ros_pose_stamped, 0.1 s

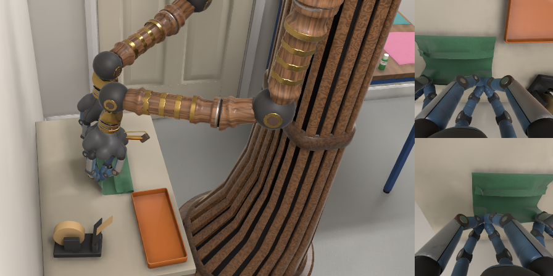R 546 -70 74, 17 0 -99, 69 71 12, 5, tips 0 -12 179, 13 0 179, 0 13 179, -12 1 180. L 543 73 73, 17 0 -99, -70 70 -12, 3, tips 0 11 178, 12 0 178, -1 -12 178, -12 -1 178. Base. Camera 613 1172 1213, -25 -70 -67, -96 25 10
right_pose: {position: {x: 0.5456, y: -0.0699, z: 0.0744}, orientation: {x: 0.377, y: 0.922, z: 0.034, w: 0.078}}
right_gripper: {position: 0.0050}
right_thumb: {thumb_x: 0.0000, thumb_y: -0.0116, thumb_z: 0.1791}
right_index: {index_x: 0.0132, index_y: -0.0001, index_z: 0.1792}
right_middle: {middle_x: 0.0002, middle_y: 0.0130, middle_z: 0.1790}
right_ring: {ring_x: -0.0125, ring_y: 0.0010, ring_z: 0.1796}
left_pose: {position: {x: 0.5433, y: 0.0727, z: 0.0728}, orientation: {x: -0.386, y: 0.919, z: -0.033, w: 0.077}}
left_gripper: {position: 0.0027}
left_thumb: {thumb_x: 0.0000, thumb_y: 0.0107, thumb_z: 0.1779}
left_index: {index_x: 0.0118, index_y: 0.0002, index_z: 0.1781}
left_middle: {middle_x: -0.0009, middle_y: -0.0116, middle_z: 0.1775}
left_ring: {ring_x: -0.0122, ring_y: -0.0013, ring_z: 0.1782}
base: {forward: 0.0000, left: 0.0000, turn_left: 0.000}

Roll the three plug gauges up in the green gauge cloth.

right_pose: {position: {x: 0.5447, y: -0.0701, z: 0.0743}, orientation: {x: 0.377, y: 0.922, z: 0.035, w: 0.080}}
right_gripper: {position: 0.0012}
right_thumb: {thumb_x: 0.0000, thumb_y: -0.0101, thumb_z: 0.1781}
right_index: {index_x: 0.0107, index_y: 0.0004, index_z: 0.1779}
right_middle: {middle_x: 0.0002, middle_y: 0.0108, middle_z: 0.1779}
right_ring: {ring_x: -0.0106, ring_y: 0.0001, ring_z: 0.1787}
left_pose: {position: {x: 0.5423, y: 0.0725, z: 0.0728}, orientation: {x: -0.386, y: 0.919, z: -0.034, w: 0.079}}
left_gripper: {position: 0.0000}
left_thumb: {thumb_x: 0.0000, thumb_y: 0.0039, thumb_z: 0.1740}
left_index: {index_x: 0.0008, index_y: -0.0003, index_z: 0.1721}
left_middle: {middle_x: 0.0003, middle_y: -0.0012, middle_z: 0.1715}
left_ring: {ring_x: -0.0006, ring_y: 0.0000, ring_z: 0.1713}
